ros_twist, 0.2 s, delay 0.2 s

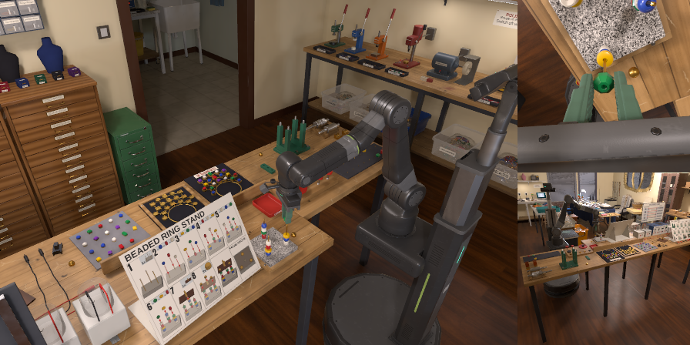R 244 484 158, 0 0 -100, 92 -39 0, 21. Base. Camera -469 1263 1065, 61 -55 -56, -66 -75 1

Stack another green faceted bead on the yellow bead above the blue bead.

twist: {linear: {x: 0.000, y: -0.005, z: -0.047}, angular: {x: 0.00, y: 0.00, z: 0.00}}
gripper: {position: 0.015}
cmd_vel: {linear: {x: 0.000, y: 0.000}, angular: {z: 0.00}}
